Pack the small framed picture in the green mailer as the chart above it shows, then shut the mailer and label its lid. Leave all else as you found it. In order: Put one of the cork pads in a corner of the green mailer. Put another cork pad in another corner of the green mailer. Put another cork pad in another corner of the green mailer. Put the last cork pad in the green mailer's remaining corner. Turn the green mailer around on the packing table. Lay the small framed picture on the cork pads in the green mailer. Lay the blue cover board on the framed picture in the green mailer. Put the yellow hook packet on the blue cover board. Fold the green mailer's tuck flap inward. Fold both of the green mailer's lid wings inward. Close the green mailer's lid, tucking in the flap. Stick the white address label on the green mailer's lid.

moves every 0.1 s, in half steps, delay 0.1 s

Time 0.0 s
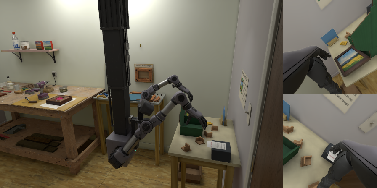C519 R584656545500600500595500468096t515488623i526605624m505606625r484606622l460602603e501662560 L592660676500600500405500533096t515512623i526395624m505394625r484394622l460398603e503654698

hold
R500498500e500498500 L500498500
R500492500e500492500 L500492500
R500486500e500486500 L500486500e500486500
R500478500e500478500 L500478500e500478500
R500472500e500472500 L500472500e500472500
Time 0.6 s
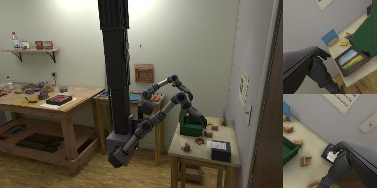C519 R584654545500600500595500468096t515488623i526605624m505606625r484606622l460602603e501660560 L592658676500600500405500533096t515512623i526395624m505394625r484394622l460398603e503652698

R500464500e500464500 L500464500e500464500
R502458500e513472495 L500460500e500460500
R502452500e523478491 L500454500e502456498
R502448500e517470494 L502448500e504454496
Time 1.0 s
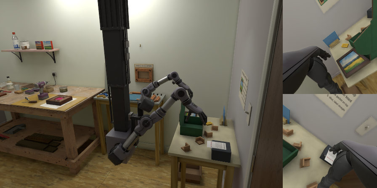C519 R584647545500600500595500468096t515488623i526605624m505606625r484606622l460602603e502654559 L592651676500600500405500533096t515512623i526395624m505394625r484394622l460398603e503645698

R500448500e504460498 L502448500e504454496
R500450500e500454500 L500450500e502454498
R502454500e500456500 L498456500e500456500
R502452500e498454500 L500454500e500456500
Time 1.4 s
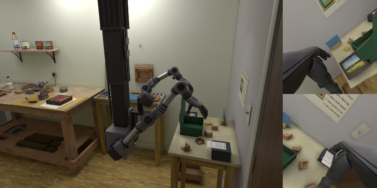C519 R584636545501600500595499468096t515488623i526605624m505606625r484606622l460602603e504646558 L592639676500600500405500533096t515512623i526395624m505394625r484394622l460398603e504635697

R502452500e498454500 L500454500e500456500
R502448500e498452500 L500452500e502454498
R502452500e500454500 L500452500e500454498
R502450502e500454500 L500452500e502454498
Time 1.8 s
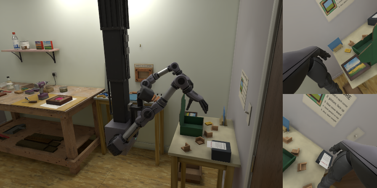C519 R584626545501600500595499468096t515488623i526605624m505606625r484606622l460602603e504636558 L592630676500600500405500533096t515512623i526395624m505394625r484394622l460398603e504625697

R502452502e500454500 L500454500e500454500
R502452500e498456500 L500456500e500456500
R502454500e500454500 L500456500e498454500
R502452500e500454500 L500454500e500454500
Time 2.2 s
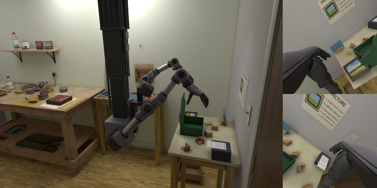C519 R584616545501600500595499468096t515488623i526605624m505606625r484606622l460602603e504626558 L592619676500600500405500533096t515512623i526395624m505394625r484394622l460398603e504615697

R502452500e500456500 L500454500e500456500
R502450500e498454500 L500452500e500454498
R502452500e498454500 L500454500e500456498
R502450500e498454500 L500452500e502454498
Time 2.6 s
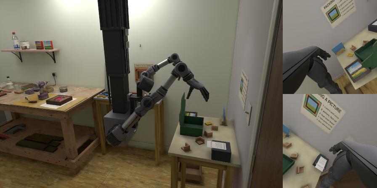C519 R584606545501600500595499468096t515488623i526605624m505606625r484606622l460602603e504616558 L592610676500600500405500533096t515512623i526395624m505394625r484394622l460398603e504605697

R502450500e500454500 L500452500e500454498
R502452500e500456500 L500454500e500454500
R502454500e500456500 L500456500e500456500
R502454500e500454500 L500456500e500456500
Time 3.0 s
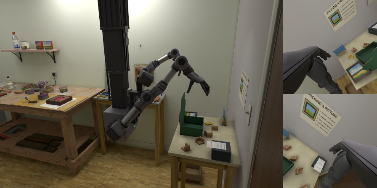C519 R584596545501600500595499468096t515488623i526605624m505606625r484606622l460602603e504606558 L592599676500600500405500533096t515512623i526395624m505394625r484394622l460398603e504595697

R502452500e498454500 L500454500e500454500
R502450500e498454500 L500452500e500454498
R500450500e498454500 L500450500e500454498
R502452500e500454500 L500454500e500454500
